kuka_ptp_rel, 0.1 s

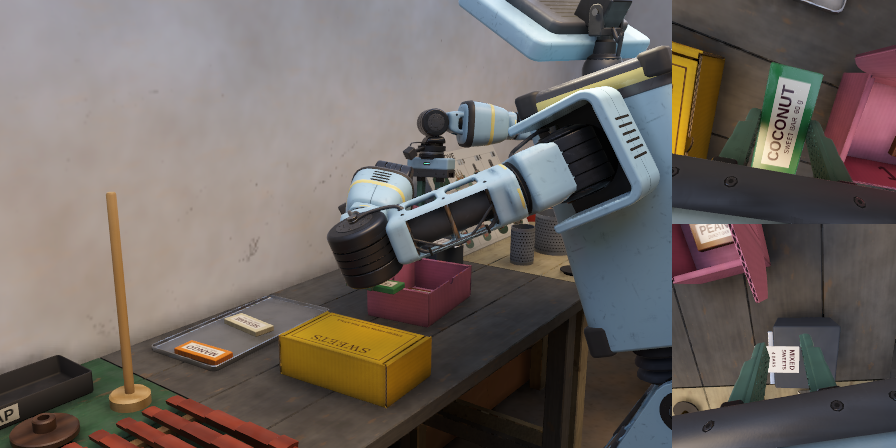R joints 103 41 -81 83 91 -91 -52, 558 -239 181, -4 13 -99, 100 7 -3, 33. L joints 81 41 -68 118 61 -98 73, 448 174 119, 18 1 -98, 6 -100 0, 47. Torso joints 458. Base. Camera -307 1321 572, 58 -78 -24, -81 -59 -2

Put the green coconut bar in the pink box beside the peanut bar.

L: PTP_REL {A1 0.66, A2 -5.42, A3 -0.91, A4 -2.99, A5 -1.02, A6 -1.17, A7 2.03}
L: GRIP(44.5)
